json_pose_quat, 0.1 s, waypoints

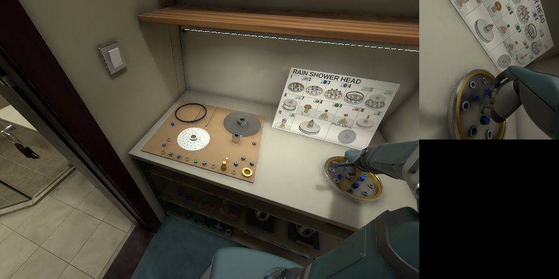R 490 -236 39, -2 -23 -97, 98 -22 3, 4, tips 19 33 106, 19 59 108, 7 44 64. Base. Camera 18 193 581, 68 17 -72, 24 -97 0
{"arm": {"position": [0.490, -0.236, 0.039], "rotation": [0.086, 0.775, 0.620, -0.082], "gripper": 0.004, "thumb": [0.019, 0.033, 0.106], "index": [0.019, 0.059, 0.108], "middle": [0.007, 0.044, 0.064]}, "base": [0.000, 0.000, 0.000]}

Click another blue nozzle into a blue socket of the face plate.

{"arm": {"position": [0.489, -0.237, 0.038], "gripper": 0.001, "thumb": [0.019, 0.035, 0.105], "index": [0.019, 0.055, 0.106]}}
